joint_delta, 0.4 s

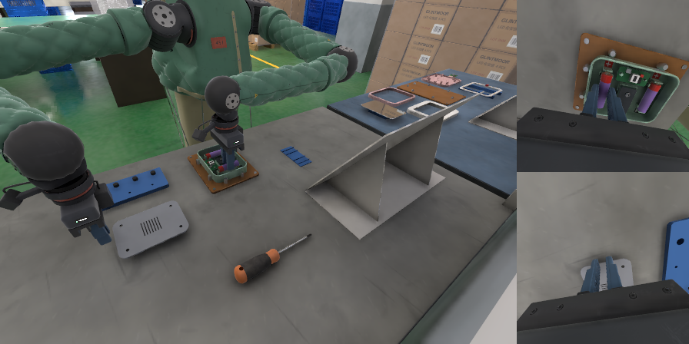R joints 38 88 -42 103 87 -86 -66, 622 -703 57, 0 0 -100, -98 17 0, 13. L joints 81 -6 -89 91 81 -92 -3, 589 -355 43, 0 0 -100, -99 17 0, 17. Torso joints 574. Camera 1042 -679 473, -54 54 -64, 69 72 3

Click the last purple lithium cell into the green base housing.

L493500494499492506499483
